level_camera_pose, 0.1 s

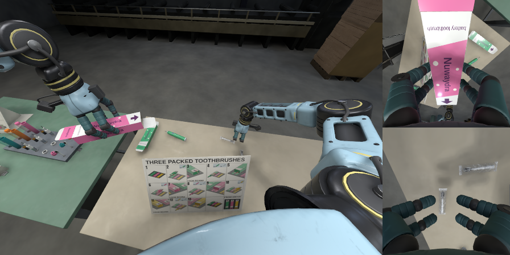R 281 637 453, -1 100 -1, -33 -1 -94, 31, tips 19 -23 109, 19 23 109, -19 23 109, -19 -24 109. L -249 298 254, 18 98 0, -31 5 95, 46, tips 19 31 131, 19 -31 131, -19 -30 130, -19 32 131. Base. Head -20 50. Camera 1567, 0 77 64, 100 0 0
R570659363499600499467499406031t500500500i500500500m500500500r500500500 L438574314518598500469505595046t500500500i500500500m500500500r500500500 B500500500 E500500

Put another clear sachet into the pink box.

R575663365500600500462500407030m500500501r500500501 L438574314518598500469505595031t500490498i500513497m500513497r500485497 E501500
